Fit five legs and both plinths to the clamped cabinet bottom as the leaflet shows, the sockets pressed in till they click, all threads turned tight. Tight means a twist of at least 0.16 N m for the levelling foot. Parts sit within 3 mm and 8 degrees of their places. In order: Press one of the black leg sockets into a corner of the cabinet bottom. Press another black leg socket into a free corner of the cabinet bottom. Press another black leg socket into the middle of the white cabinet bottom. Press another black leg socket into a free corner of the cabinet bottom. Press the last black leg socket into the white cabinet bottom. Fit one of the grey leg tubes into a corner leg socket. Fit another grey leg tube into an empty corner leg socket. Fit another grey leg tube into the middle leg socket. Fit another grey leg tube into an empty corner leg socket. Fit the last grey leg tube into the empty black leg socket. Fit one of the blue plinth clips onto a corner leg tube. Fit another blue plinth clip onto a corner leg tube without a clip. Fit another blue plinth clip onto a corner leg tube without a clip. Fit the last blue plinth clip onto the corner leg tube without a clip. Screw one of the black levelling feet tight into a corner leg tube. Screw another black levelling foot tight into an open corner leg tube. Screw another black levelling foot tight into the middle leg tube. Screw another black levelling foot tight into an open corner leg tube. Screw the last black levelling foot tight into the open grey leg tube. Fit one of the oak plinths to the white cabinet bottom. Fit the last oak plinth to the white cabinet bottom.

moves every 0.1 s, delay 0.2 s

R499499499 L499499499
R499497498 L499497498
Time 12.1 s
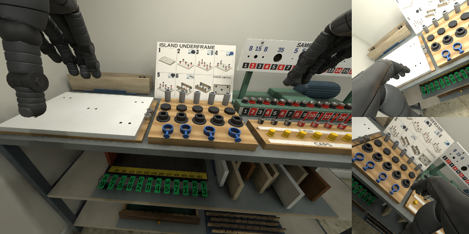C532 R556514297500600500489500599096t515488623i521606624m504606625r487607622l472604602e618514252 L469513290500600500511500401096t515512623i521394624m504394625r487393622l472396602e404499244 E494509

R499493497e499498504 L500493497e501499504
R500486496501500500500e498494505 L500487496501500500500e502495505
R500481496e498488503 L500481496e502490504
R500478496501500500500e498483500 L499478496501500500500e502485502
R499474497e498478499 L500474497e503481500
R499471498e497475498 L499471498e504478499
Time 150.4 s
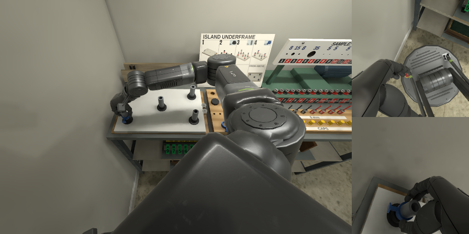C555 R439626346498600498403499525036t515519625i524570626m506570625r490543556l478542551e541571355 L457656224569571484556434450096t515512623i521394624m504394625r487393622l472396602e481618155 E454554

R505478500l501499503
R517487500r500501503l500500503
R530492499500499500500r500500502l500500502
R547495498500498500500r500500502
R559496497
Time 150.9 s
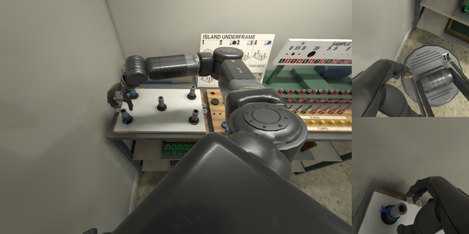C555 R444613346498600498403499525056t515511625i524583625m506582625r490541563l478540557e544566356 L457656224569571484556434450096t515512623i521394624m504394625r487393622l472396602e481618155 E454554

R567497497500498499500l501500501
R570498497500497499500r500499501
R571500496
R570500497500498499500l500499501
R570501497500498499500
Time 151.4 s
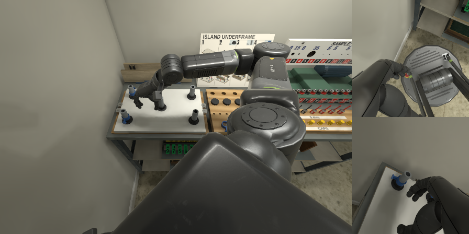C555 R474612345498600499402499521056t515511625i524583625m506582625r490540565l479540559e572558349 L457656224569571484556434450096t515512623i521394624m504394625r487393622l472396602e480618155 E454554

R570501497500497499500e556463444
R570502497e548465439
R569502497500498499500e540469437
R570503497500498499500e533473435
R570503498500497499500e527483435
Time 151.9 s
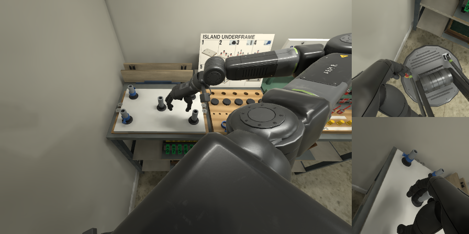C555 R508613344499600499402499518056t515511625i524583625m506582625r490540566l478539560e601542325 L457656224569571484556434450096t515512623i521394624m504394625r487393622l472396602e480618156 E454554

R570505498500497499500e523495435
R570505497500497500500
R570506497500497500500
R570507497500497499500
R569509497500497499500
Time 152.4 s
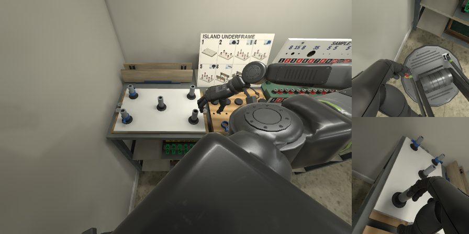C555 R543615343499600500401499514056t515511625i524583625m506582625r490540566l478539560e614535294 L457656224569571484556434450096t515512623i521394624m504394625r487393622l472396602e480618156 E454554

R569511497500497499500
R569513497500497499500
R567516497500497498500
R561520498
R552523498500498499500
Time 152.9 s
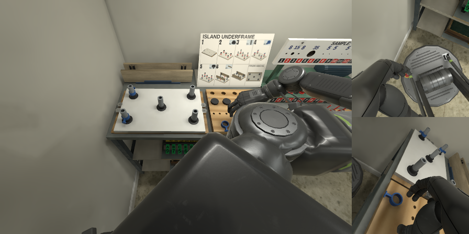C555 R577620341499600500401499510056t515511625i524583625m506582625r490540566l478539560e617542275 L456656224569571484556434450096t515512623i521394624m504394625r487393622l472396602e479618156 E454554

R535523499
R519521500
R507513500
R501505500
hold
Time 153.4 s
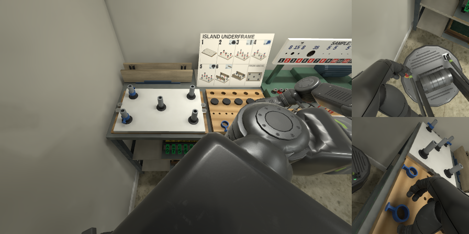C555 R596631341499600500400499508056t515511625i524583625m506582625r490540566l478539560e617550274 L456656224568571484556434450096t515512623i521394624m504394625r487393622l472396602e479618156 E454554

hold
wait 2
R498498501
hold
hold
R499498500
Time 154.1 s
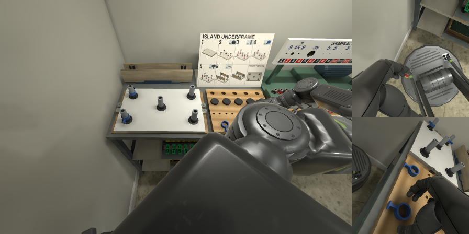C555 R597632341500600500400500508056t515511625i524583625m506582625r490540566l478539560e617550275 L456656224568571484556434450096t515512623i521394624m504394625r487393622l472396602e479618156 E454554

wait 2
R498504500t500505500i500495500m500495500
R498509500
R498512500500500499500i500495500m500495500
R498511500t500504500i500495500m500495500
R498506500t500504500i500495500m500495500
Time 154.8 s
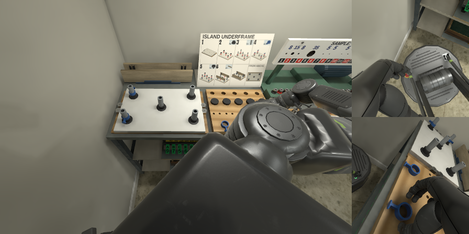C555 R597634341500600500400500508048t515515625i524578625m506578625r490540566l478539560e617551275 L456656224568571484556434450096t515512623i521394624m504394625r487393622l472396602e479618156 E454554

Rt500504500i500495500m500495500
Rt500504500i500495500m500495500
R499499499500499500500t500505500i500496500m500495500
Rt500505500i500496500m500495500
R499498500t500505500i500496500m500495500
